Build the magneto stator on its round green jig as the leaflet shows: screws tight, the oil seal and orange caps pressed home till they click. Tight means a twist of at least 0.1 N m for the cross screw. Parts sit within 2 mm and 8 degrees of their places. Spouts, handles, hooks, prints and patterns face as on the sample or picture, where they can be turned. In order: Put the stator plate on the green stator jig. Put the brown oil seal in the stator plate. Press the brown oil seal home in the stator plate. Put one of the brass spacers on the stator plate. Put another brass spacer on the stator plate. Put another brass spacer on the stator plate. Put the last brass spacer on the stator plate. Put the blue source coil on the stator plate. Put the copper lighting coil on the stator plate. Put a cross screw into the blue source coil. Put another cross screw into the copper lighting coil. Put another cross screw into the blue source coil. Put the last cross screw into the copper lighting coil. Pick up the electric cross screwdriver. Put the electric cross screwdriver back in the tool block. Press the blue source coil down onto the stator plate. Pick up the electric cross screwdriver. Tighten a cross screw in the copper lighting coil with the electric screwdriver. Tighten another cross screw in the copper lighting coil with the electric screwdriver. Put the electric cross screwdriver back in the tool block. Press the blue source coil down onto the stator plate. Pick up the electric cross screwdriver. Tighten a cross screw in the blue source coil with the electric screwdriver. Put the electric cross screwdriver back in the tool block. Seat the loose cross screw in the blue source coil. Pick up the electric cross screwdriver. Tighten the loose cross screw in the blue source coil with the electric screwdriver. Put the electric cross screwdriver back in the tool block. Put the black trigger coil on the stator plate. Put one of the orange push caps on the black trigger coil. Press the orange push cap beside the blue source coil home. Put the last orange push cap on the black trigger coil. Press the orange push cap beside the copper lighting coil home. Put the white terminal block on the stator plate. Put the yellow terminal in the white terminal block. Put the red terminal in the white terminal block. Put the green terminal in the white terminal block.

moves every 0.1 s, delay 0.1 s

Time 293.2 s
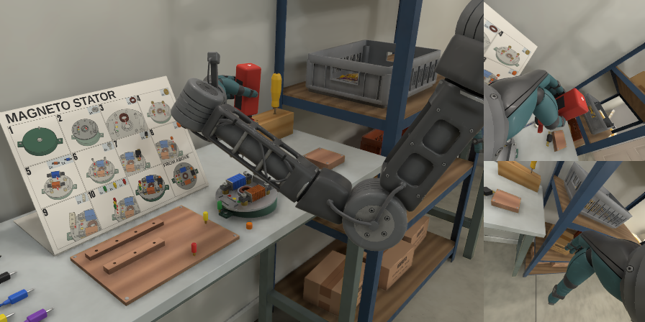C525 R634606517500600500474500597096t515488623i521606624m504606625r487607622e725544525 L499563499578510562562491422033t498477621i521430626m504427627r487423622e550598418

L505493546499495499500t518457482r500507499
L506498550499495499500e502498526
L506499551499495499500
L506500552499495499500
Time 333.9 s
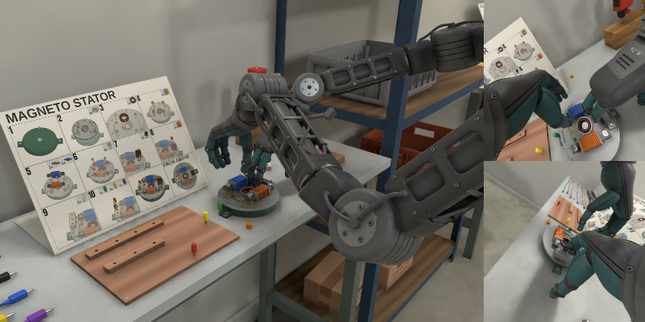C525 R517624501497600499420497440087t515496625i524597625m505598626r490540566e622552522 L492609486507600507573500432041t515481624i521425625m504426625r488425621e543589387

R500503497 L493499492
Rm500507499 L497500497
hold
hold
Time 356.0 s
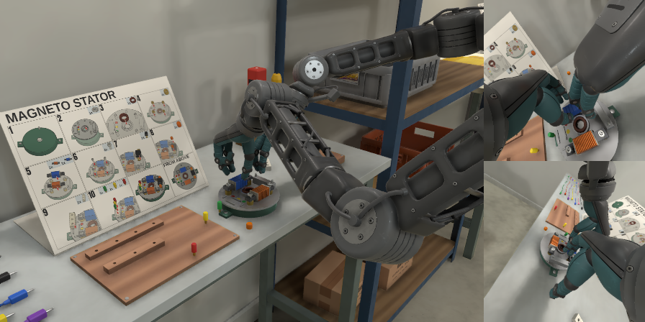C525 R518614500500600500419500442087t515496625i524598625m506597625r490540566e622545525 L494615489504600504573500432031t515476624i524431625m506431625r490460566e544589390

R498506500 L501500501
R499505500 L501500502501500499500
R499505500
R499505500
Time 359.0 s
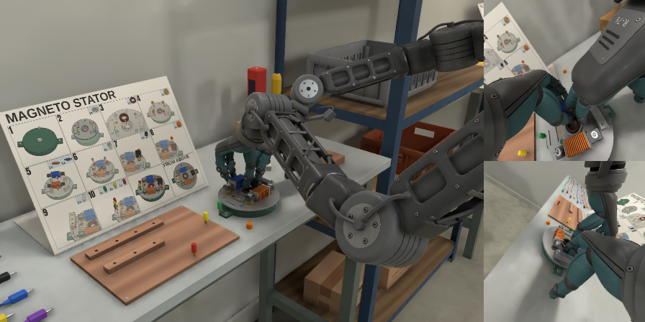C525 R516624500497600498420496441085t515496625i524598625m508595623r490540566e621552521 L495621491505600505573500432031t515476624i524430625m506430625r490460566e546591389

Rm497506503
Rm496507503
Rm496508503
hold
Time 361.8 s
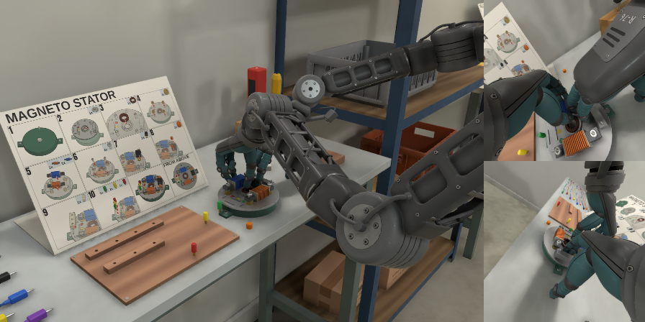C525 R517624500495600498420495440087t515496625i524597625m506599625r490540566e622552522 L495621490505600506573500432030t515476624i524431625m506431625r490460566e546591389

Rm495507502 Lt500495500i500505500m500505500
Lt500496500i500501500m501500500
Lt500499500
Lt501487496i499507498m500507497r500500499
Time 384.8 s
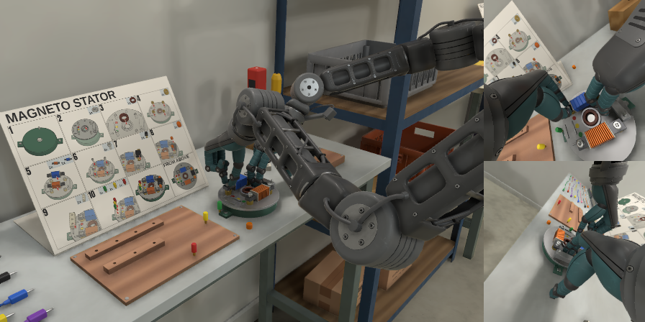C525 R517624500498600500420498440086t515496625i524597625m506597625r490540566e621551522 L489618484501600501574500432000t515465624i516445626m506457574r490460566e544589387

Lt500492498i501507497m500500497r500500497
Li501505499m500500497r500500497
L501503499t501495499i501504499m500500497
Li501505499m500500497r500500497
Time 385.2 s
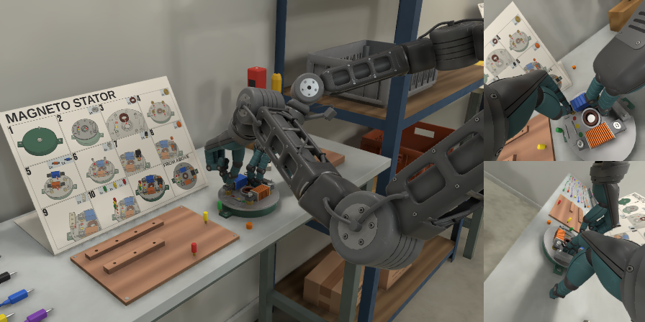C525 R517624500498600500420498440086t515496625i524597625m506598625r490540566e621551522 L489618484501600501574500432000t515459623i517448624m506456569r490460561e543589387

Lm500500497r500499497
Lt500495498m500500497
Lt500494498m500500497r500499498
Li500505498m500500497r500499498
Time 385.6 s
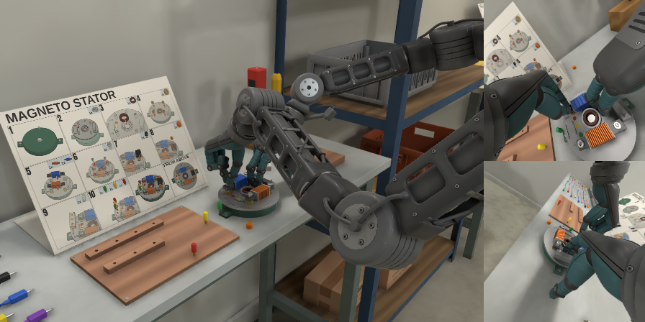C525 R517624500498600500420498440086t515496625i524597625m506597625r490540566e621551522 L489618484501600501574500432000t515460623i517448625m506456566r490459558e543589387

Rm500498501 Lt499501501i499499501m500500503r500500503
Lt500500501i500500501m500500507r500501506
L501503499t500511501i499488501
Rm499498502 L501502499t500513500i499487499m500500506r500501506
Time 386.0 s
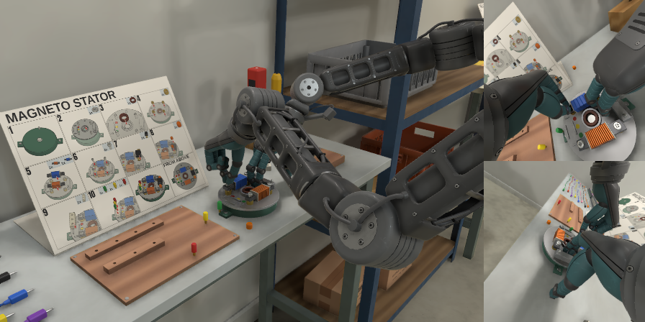C525 R517624500498600500420498440086t515496625i524597625m507597625r490540566e621551522 L489617484501600501574500432000t515460624i516446626m506456571r490459562e543589387

Lt500515500i499487499
Lt500508500i499495500
Rm499499501 Lt500500501i499500500
L501501500t500497500i500502500
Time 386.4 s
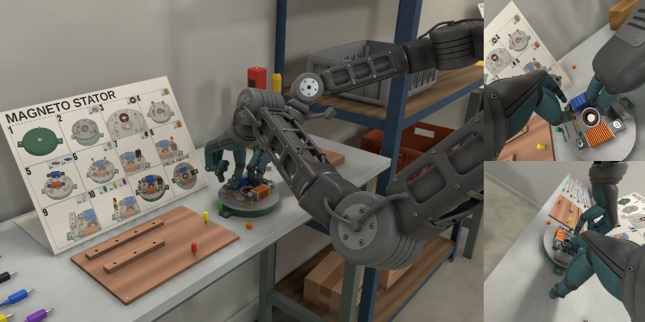C525 R517624500498600499420498441086t515496625i524597625m507597626r490540566e621551522 L489618484501600501574500432013t515474624i515435625m506457574r490460566e544589387

L501502500
Lt500498500
L500501499
L500501499
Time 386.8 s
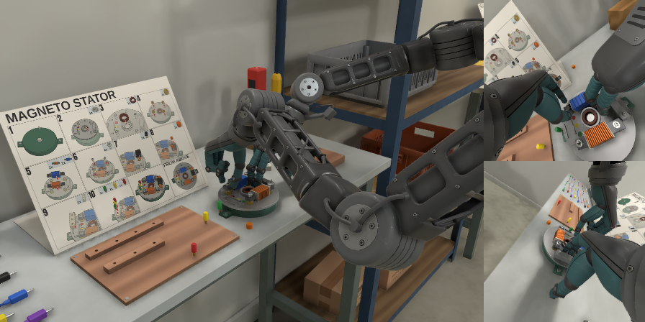C525 R517624500498600499420498441086t515496625i524597625m506597626r490540566e621551522 L489618484501600501574500432009t515470624i516436625m506457574r490460566e544589387

Rm499500500
hold
hold
hold
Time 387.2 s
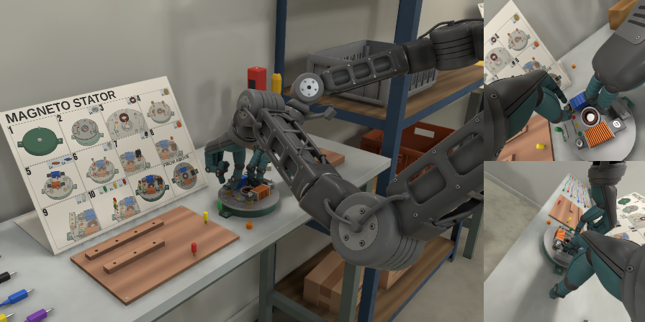C525 R517624500498600499420498441086t515496625i524597625m506598625r490540566e621551522 L489619484501600501574500432009t515470625i516436625m506457574r490460566e544589387

hold
Rm499499501 Lt500497500
Lt500495500i500503501
Lt500495500
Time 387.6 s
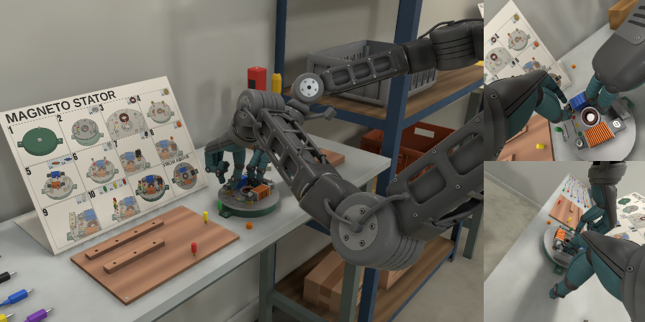C525 R517624500498600499420498441086t515496625i524597625m506598625r490540566e621551522 L489619484501600501574500432006t515468625i516436625m506457574r490460566e544589387

Lt500495500i500505500
Lt500499500i501507500
Li501506500
Li501506500
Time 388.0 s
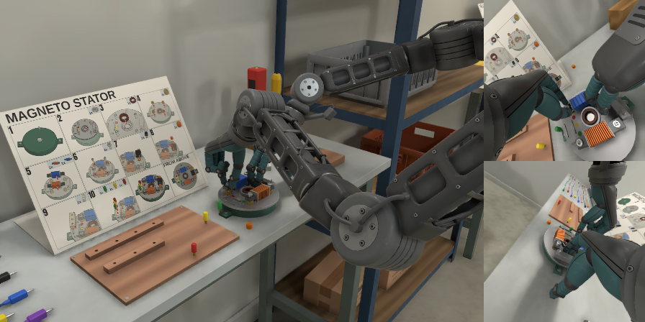C525 R517624500498600499420498441086t515496625i524597625m506597625r490540566e621551522 L489618484501600501574500432002t515466625i516442626m506457574r490460566e544589387

Lt500494498i500504498m500500499r500500499
L501501500t500493498m500500497r500500497
hold
Lt500495499m500500497r500500497
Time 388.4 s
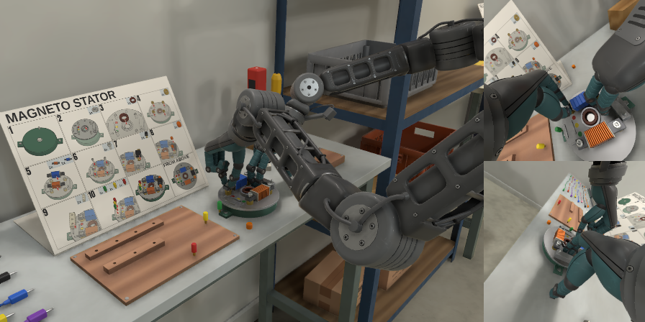C525 R517624500498600499420498441086t515496625i524597625m506597625r490540566e621551522 L489619484501600501574500432000t515465624i516443625m506456572r490460564e544589387

Lr500499498
Rm499499502 Lt501496499m500500498
hold
hold
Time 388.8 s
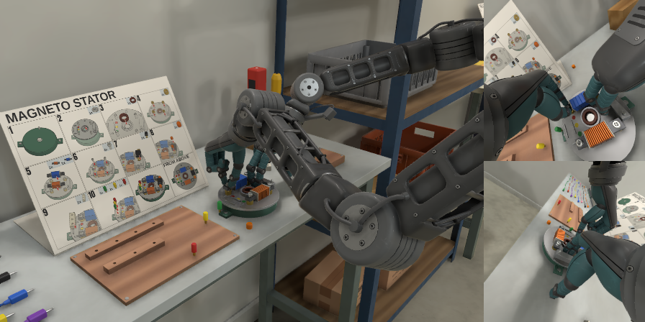C525 R517624500498600499420498441086t515496625i524597625m506597626r490540566e621551522 L489618484501600501574500432000t515465625i516443625m506456570r490459562e544589387

L500500500
Rm499500501 L500499500
hold
Rm499500500 L500498500
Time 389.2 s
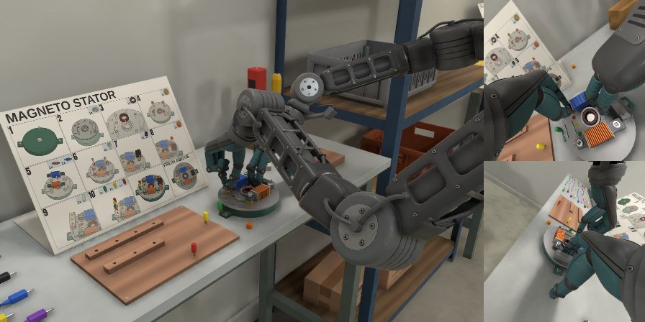C525 R517624500498600499420498441086t515496625i524597625m506597626r490540566e621551522 L489618484501600501574500432000t515465625i516443625m506456569r490459562e544589387

L500497500
hold
hold
hold
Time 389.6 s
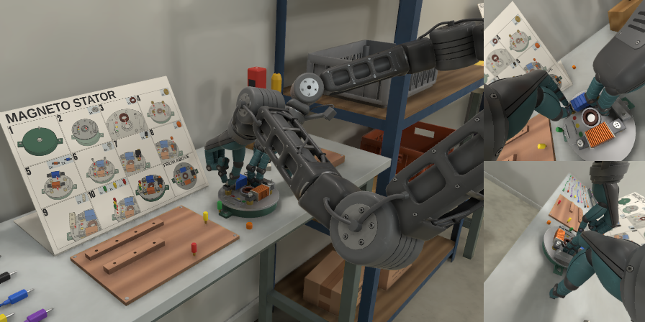C525 R517624500498600499420498441086t515496625i524597625m506597625r490540566e621551522 L489618484501600501574500432000t515464624i516443625m506456569r490459562e543589387

hold
hold
hold
hold
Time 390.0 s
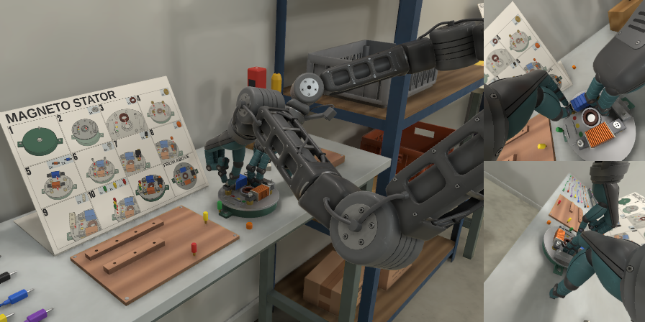C525 R517624500498600499420498441086t515496625i524597625m506597625r490540566e621551522 L489617484501600501574500432000t515465624i516443625m506456569r490459562e543589387

hold
hold
hold
hold
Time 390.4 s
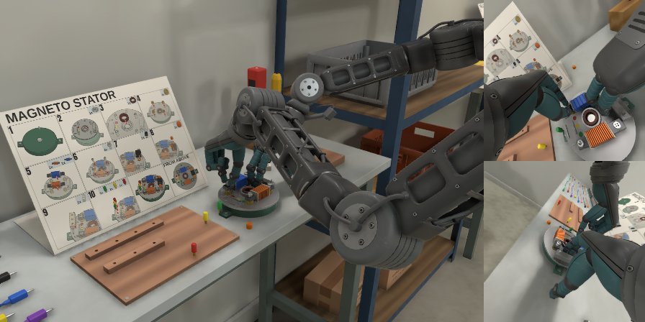C525 R517624500498600499420498441086t515496625i524597625m506597625r490540566e621551522 L489618484501600501574500432000t515465624i516443625m506456569r490459562e543589387

L501501500
L501503500
hold
L500502499
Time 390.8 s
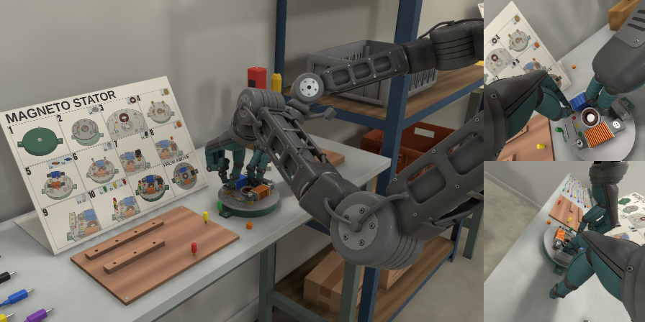C525 R517624500498600499420498441086t515496625i524597625m506597625r490540566e621551522 L489618484501600501574500432000t515464624i516443625m506456569r490459562e544589387

L500502499
hold
hold
R502506501 Lt500498500i500501500
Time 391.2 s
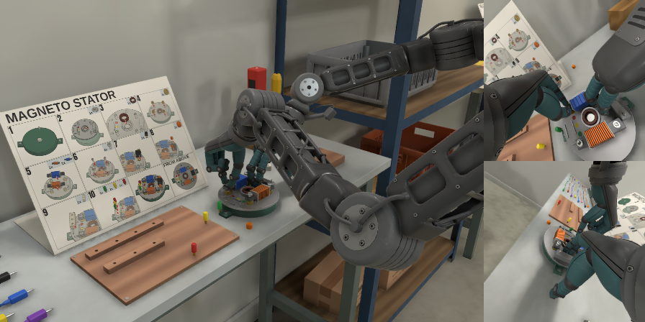C525 R517624500498600499420498441086t515496625i524597625m506597625r490540566e621551522 L489618484501600501574500432000t515464624i516443625m506456569r490459562e544589387

R502507501 Lt500499500i500501500
R502508500 Lt500502500i500498500
R502509500 Lt500504500i499496500
R502510501 Lt500508500i499491500m500500501r500500501
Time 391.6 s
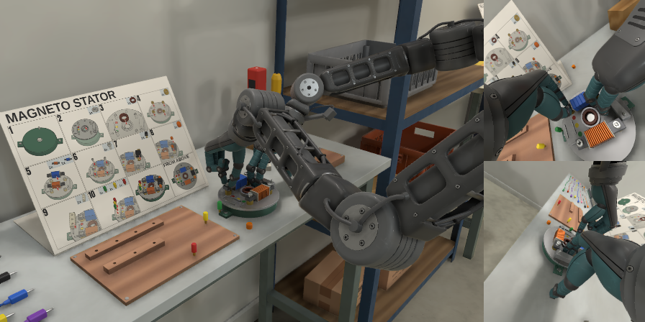C525 R517624500497600499420497440086t515496625i524597625m507597625r490540566e621551522 L489618484501600501574500432002t515466625i516442625m506456569r490459562e544589387

R502511501 Lt500508500m500500502r500501503
Rm499501502 L500501500t500504500m500501503
R503512501 L499503499m500500502r500500503
R503513501m498502502 L500504499m500500502
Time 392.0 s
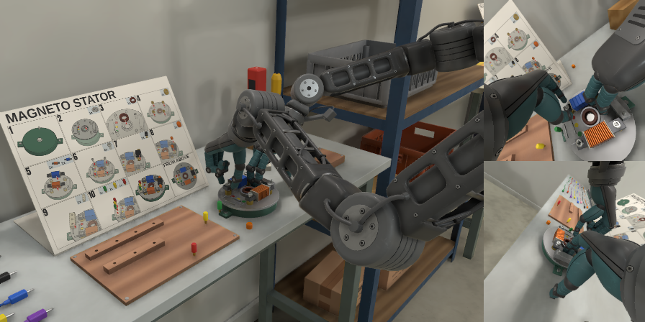C525 R516624500497600499420496440086t515496625i524597625m507596625r490540566e621551522 L489619484501600501574500432012t515473625i515434625m506457572r490460565e544590386

R504514500 L500505499m500500502r500500501
R504515500 L501505499e499499498
Rm497503503 L501504499
R504515500 L500502499
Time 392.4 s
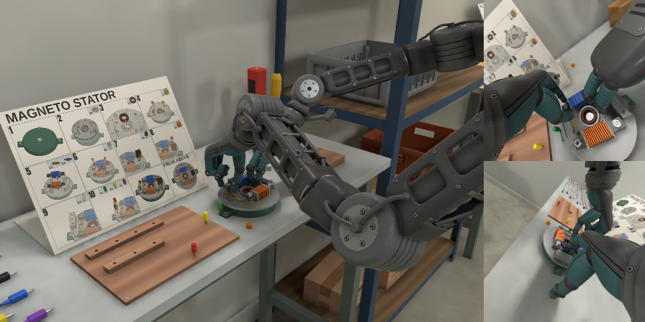C525 R516624500496600498420496440085t515496625i524597625m507595624r490540566e622552522 L489621484501600501574500432012t515473625i515434626m507457574r490460566e544589386

R504515501m497504503
Rm496505503
Rm496506503 L501500499
hold
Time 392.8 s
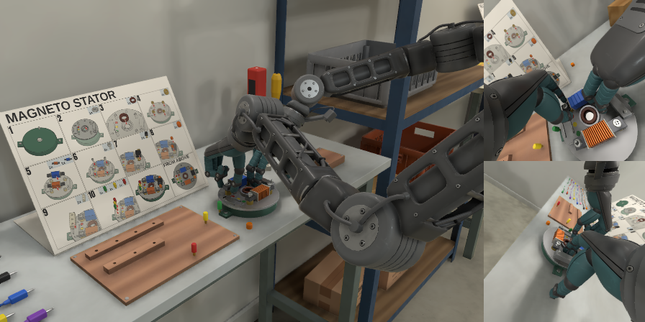C525 R516624500495600498420495440085t515496625i524597625m507595625r490540566e622552522 L489621484501600501574500432012t515473625i515434626m507457574r490460566e544589386

hold
Rm496507502
L501500498
Rm495508502
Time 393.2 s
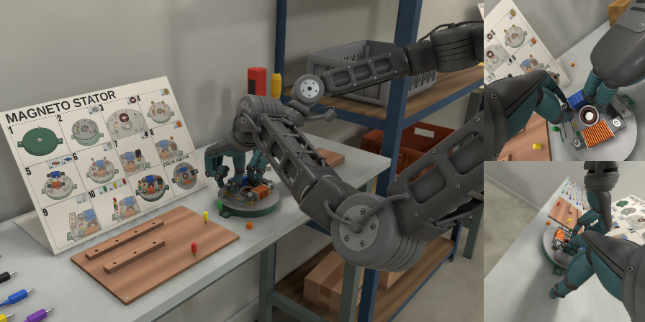C525 R516624500495600498420495440085t515496625i524597625m507596625r490540566e622552522 L489621484501600501574500432012t515473625i515434626m507457574r490460566e544590386

hold
Rm495508502
hold
Rm495509502
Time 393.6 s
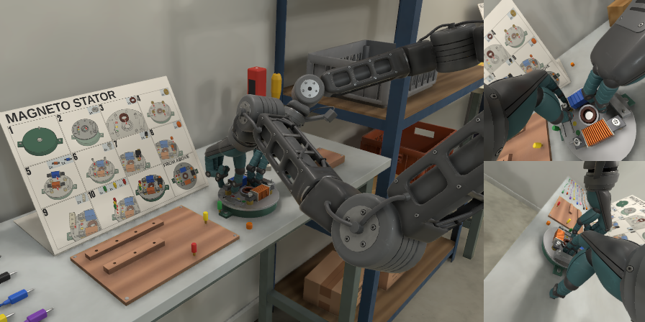C525 R517624500495600498420495440086t515496625i524597625m507596625r490540566e622552522 L489621484501600501574500432012t515473625i515434626m507457574r490460566e544590386

hold
hold
Rm495509502 Lt500494500i501506500
hold
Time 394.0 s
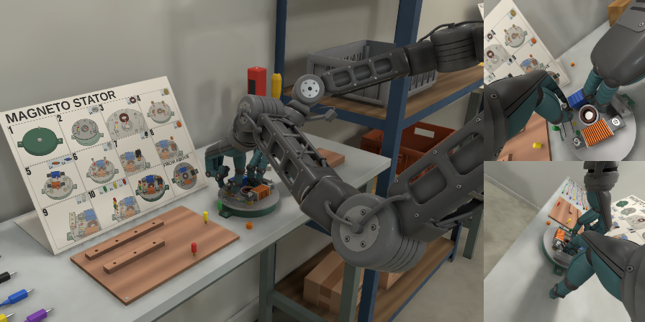C525 R517624500495600498420495440086t515496625i524597625m506596625r490540566e622552522 L489621484501600501574500432011t515472625i515435626m507457574r490460566e544590386

Rm495510502 Lt500494500i501506500
Lt500495500i500506500
Rm495510501 Lt500499500i500502500
Lt501486495i502514495m500500499r500500499
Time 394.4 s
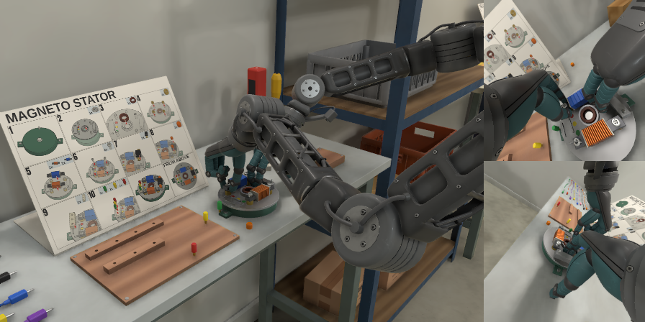C525 R517624500495600498420495440086t515496625i524597625m507597626r490540566e622552522 L489621484501600501574500432004t515467625i516440626m507457574r490460566e544590386

Lt504469486i506529485m500500497r500500497
Lt506457475i509541473
Li509540474m500500497r500500497
L500500499t506458475i509540474m500500497r500500497
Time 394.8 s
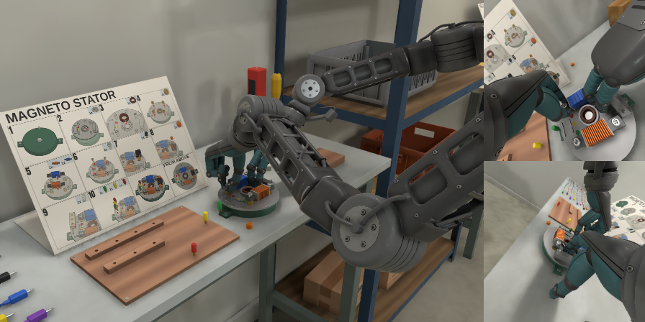C525 R517624500495600498420495440086t515496625i524597625m506598625r490540566e622552522 L489621484501600501574500432000t515465624i516442625m507457571r490460563e544590386

Lm500500497
Lt506459476m500500497r500500497
hold
Li509541473m500500497r500499497
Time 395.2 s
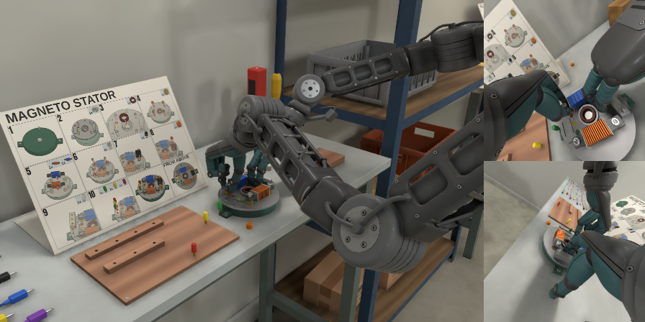C525 R517624500495600498420495440086t515496625i524597625m506598625r490540566e622552522 L489621484501600501574500432000t515464624i516441625m507456568r490460559e544590385

Rm494509501 L499498499
L499497499499498499500m500500497r500499498
L498496500496495497500
L498495500496495497500
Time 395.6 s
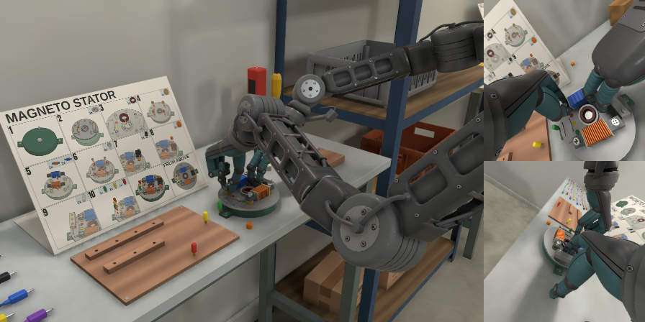C525 R517624500495600498420495440087t515496625i524597625m506598625r490540566e622552522 L489621484503600499576497435000t515464624i516441625m507456565r490458557e544589387

Rm495508501 L499495500500501501500m500499498r500499499
L500495499504506505500
L500495498506509506500
L500495499505507504500
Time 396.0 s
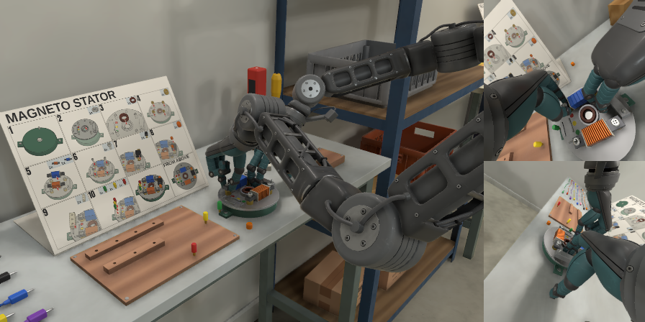C525 R517624500495600498420495440087t515496625i524597625m506598625r490540566e622552522 L489621484498600502572503431001t516464624i516441625m507455563r490457556e544590384

L499495500500500500500
L498495501497495497500
Rm496507501 L498495501498496497500
L499495500
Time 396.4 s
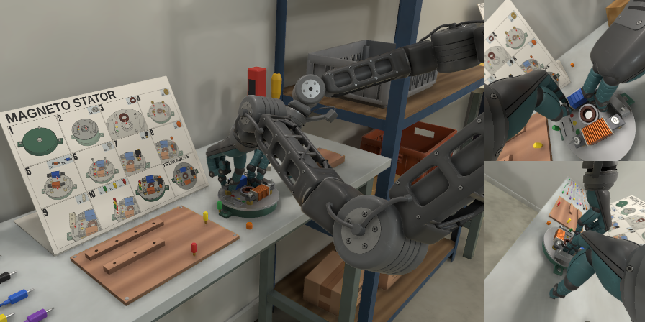C525 R517624500495600498420495440087t515496625i524597625m506598625r490540566e622552522 L489621484500600501574500432001t516464624i516441625m507455563r490457556e544590385

hold
hold
L499498500
L499500500
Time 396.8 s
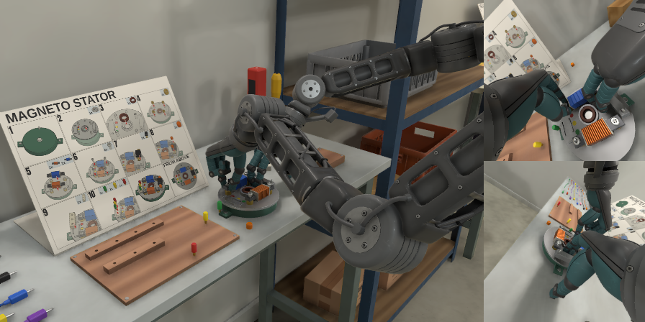C525 R517624500495600498420495440087t515496625i524597625m506598625r490540566e622552522 L489621484500600501574500432001t515464624i516441625m507455563r490457556e544590385

Rm496506502
hold
hold
Lt502478491i504524490
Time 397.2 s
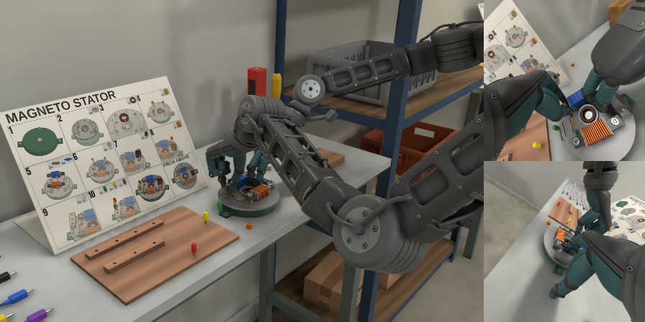C525 R517624500495600498420495440086t515496625i524597625m506598625r490540566e622552522 L489621484500600501574501432001t515464624i516441625m507455563r490457556e544590385

Lt499500500i500501500
Rm497507502 Lt500502500i499498500
Lt500503500i499496500
Lt500510499i499489499m500500502r500501502
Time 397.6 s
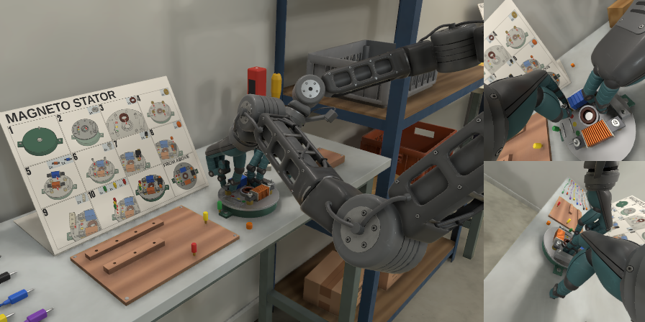C525 R517624500495600498420495440086t515496625i524597625m507598625r490540566e622552522 L489621484500600501574501432006t515468624i516439625m507455563r490457556e544590386

Lt501510499i500491500m500503504r500501505
Lt500508500i500495500m500501507r500502507
Lt500502500m500500506r500502506
Lm499499506r500501505
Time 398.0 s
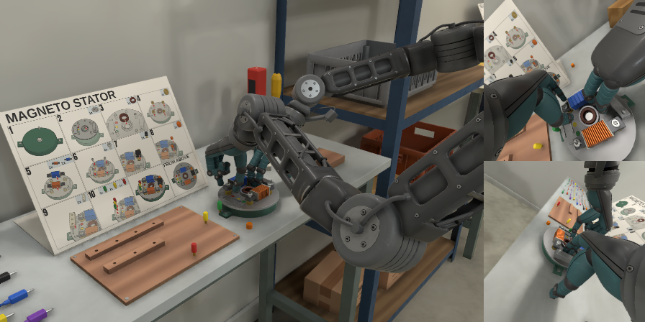C525 R517624500495600498420495440086t515496625i524597625m507597625r490540566e622552522 L489621484500600501574500432019t515478624i515431625m507457569r490460563e544590386

Lt500498500m499500505
Rm496506502 L499497498m500500502
L499489498501500499500m500500502
Rm495506502 L501483500502500498500
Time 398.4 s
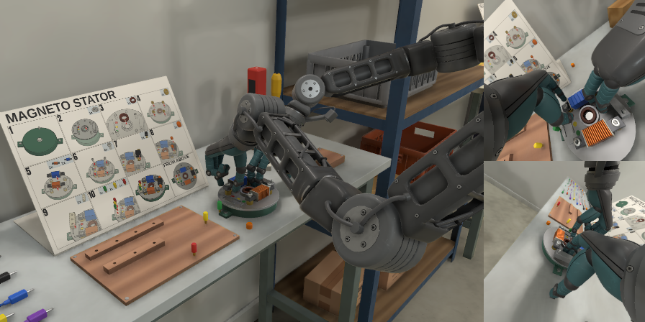C525 R517624500495600498420495440086t515496625i524597625m507597625r490540566e622552522 L489619484501600502574500432017t515476624i515431625m506457573r490460565e544589385

L503483503502500497500
L507488507502500497500
Rm495507501 L509494509502500498500
L508498508
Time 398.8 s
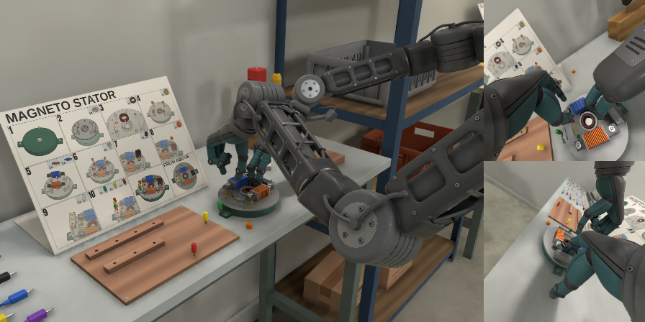C525 R517624500495600498420495440086t515496625i524597625m506597625r490540566e622552522 L492614487505600505574500432017t515476624i515431625m506457574r490460565e543589388

hold
L501500500
hold
hold
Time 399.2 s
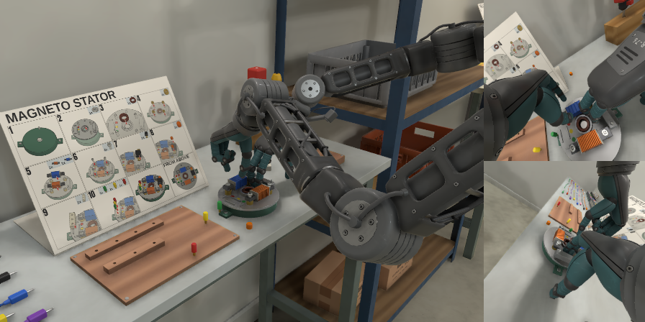C525 R517624500495600498420495440086t515496625i524597625m506598625r490540566e622552522 L493613488505600505574500432017t515476624i515431625m506457574r490460565e544589388

hold
hold
Lt500503501i500496501m500500502
Lt499512502i500486502m499500516
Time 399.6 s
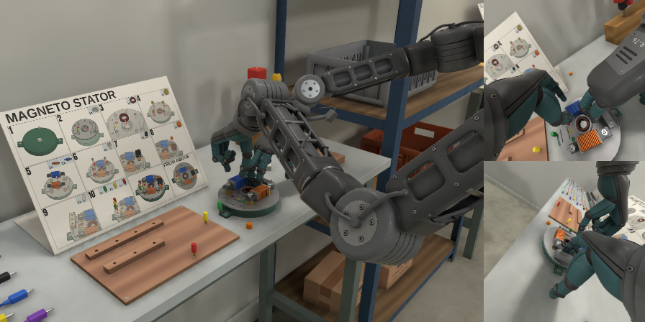C525 R517624500495600498420495440086t515496625i524597625m506598625r490540566e622552522 L493613488505600505574500432018t515476624i515430626m506457575r490460565e544589388

Lt500525501i502475501m498483538
Lt500531499i505473499m498452547
Lt500525497i505480497m499440532
Li506488497m502459511
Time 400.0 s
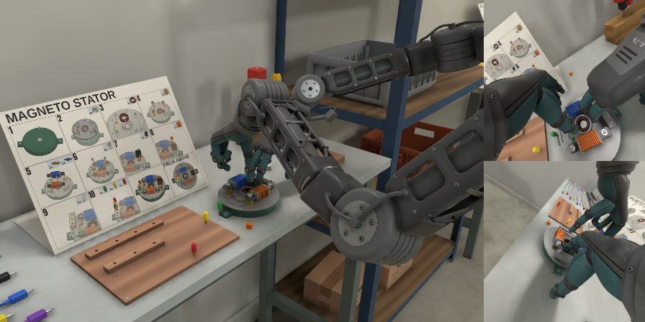C525 R517624500495600498420495440086t515496625i524597625m506598625r490540566e622552522 L493613488505600505574500432085t515507624i520399626m504416625r490460565e544589388

Lm502478500
Rm495506502
Li501497499
hold
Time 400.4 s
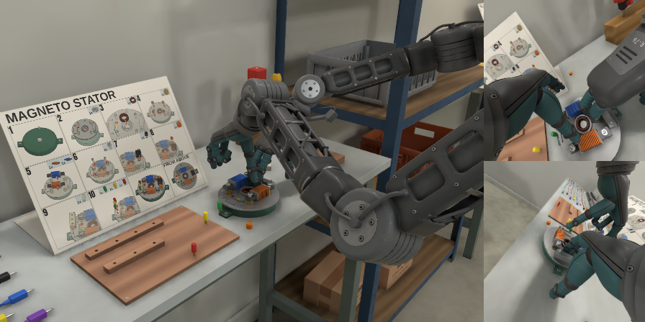C525 R517624500495600498420495440086t515496625i524597625m506597625r490540566e622552522 L493613488505600505574500432096t515512623i523396625m506394625r490460565e544589388

Lt500492501i500508500m500509500
Lt500488501i500512500m500512500
L501501500t500485501i500512500m500512500
Lt500487500i500512500m500512500
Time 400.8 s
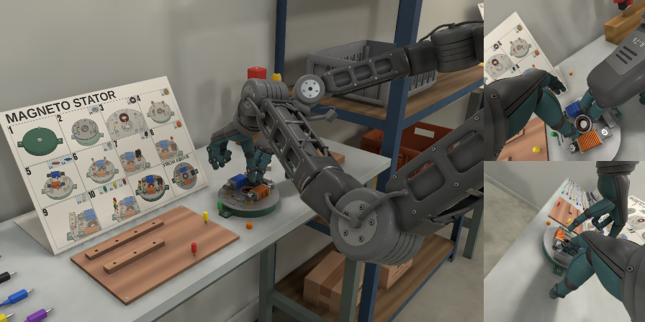C525 R517624500495600498420495440086t515496625i524597625m506597625r490540566e622552522 L493613488505600505574500432079t515501624i523407625m506405625r490460565e544589389

L501501500t500487500i500513500m500512500
L501501500t500487500i500513500m501512500
L501501501t500488500i500512500m501512500
Lt500490500i500511500m500512500
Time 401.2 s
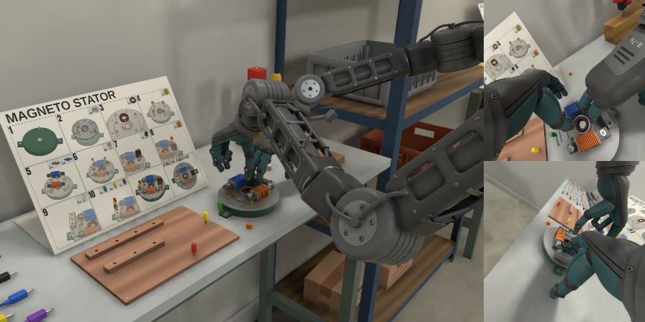C525 R517624500495600498420495440086t515496625i524597625m506597625r490540566e622552522 L493614489505600505574500432048t515485624i523423625m507420625r490460565e544589389

L501501500501500500500t500491500i500505500m500510500
Lt500498500i500504500m500505500
L501502500t500497500m500503500
Lt501496499i500503499m500503499
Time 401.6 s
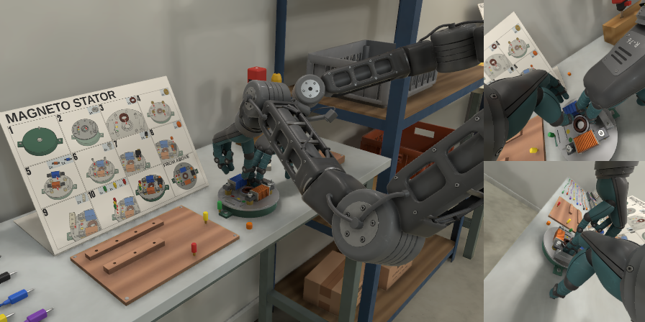C525 R517624500495600498420495440086t515496625i524597625m506597625r490540566e622552522 L494614489505600506574500432033t515478624i523430625m506430625r490460565e545589389

L501501501t500499500i500501500m500501500
Lt501494499i500503500m500503499
L501501500t500501501i500499501m500499501
Lt500500501
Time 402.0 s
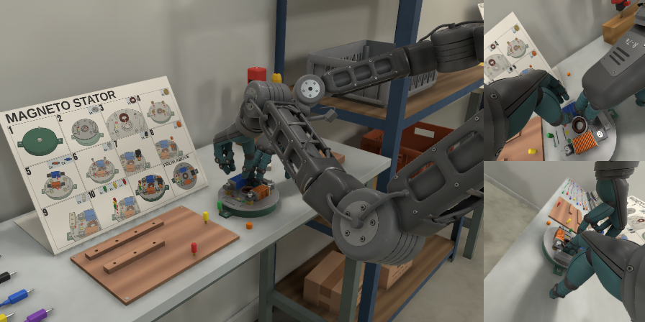C525 R517624500495600498420495440086t515496625i524597625m506597625r490540566e622552522 L494615489505600506574500432027t515474624i523432625m506432625r490460565e545589389

Rm495507501 L501501500
hold
L501501501
hold
